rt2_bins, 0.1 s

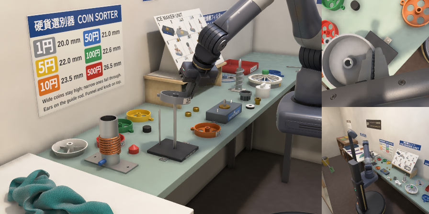R 423 330 197, 42 -23 -88, -68 -72 -13, 2. Base. Camera -29 1482 586, 41 -85 -33, -90 -43 -1

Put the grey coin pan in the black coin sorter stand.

0 128 128 125 126 129 128 255 128 128 128
